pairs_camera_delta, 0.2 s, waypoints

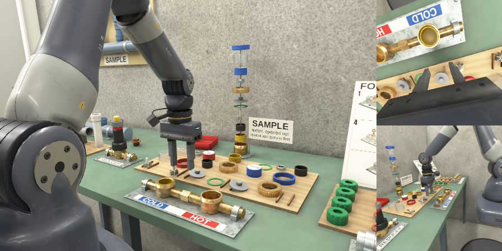R -17 106 755, 4 97 22, -81 -9 58, 49. Base. Camera 340, -4 -97 -23

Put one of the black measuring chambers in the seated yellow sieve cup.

position x=+38 y=-8 z=+53 rotation rx=+0.1 ry=+0.0 rz=-0.1 | base forward=+0 left=+0 turn_left=+0.0
